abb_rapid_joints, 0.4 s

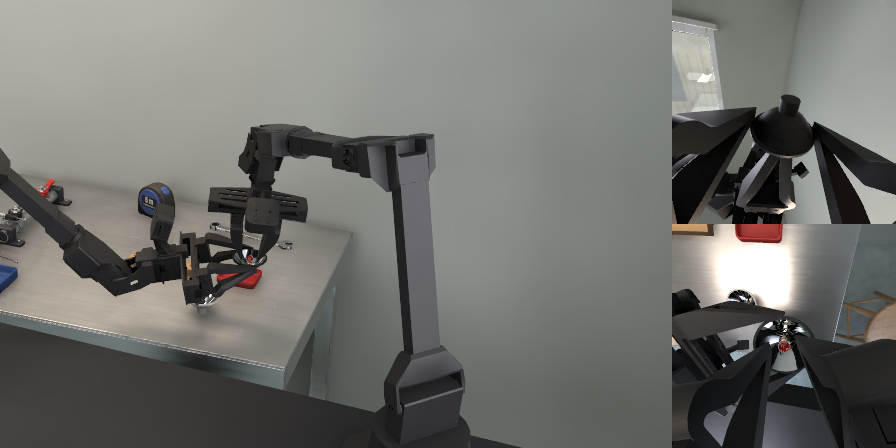R joints 47 18 88 3 68 -156, 364 -127 136, 3 10 -99, 37 -92 -9, 24. L joints 62 48 89 -4 -57 -2, 364 -123 127, 41 -90 17, 90 43 9, 54. Camera -973 -594 891, 87 22 -44, 28 -96 8
T_ROB_R: MoveAbsJ [47.2,18.4,88.4,3.1,67.7,-155.7], vmax, fine, tool0;
T_ROB_R: g_MoveTo 23.8;
T_ROB_L: MoveAbsJ [61.7,48.5,89.2,-4.4,-57.5,-2.1], vmax, fine, tool0;
T_ROB_L: g_MoveTo 53.5;

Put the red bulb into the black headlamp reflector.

T_ROB_R: MoveAbsJ [47.4,19.3,87.0,2.2,69.9,-166.2], vmax, fine, tool0;
T_ROB_L: g_MoveTo 43.5;
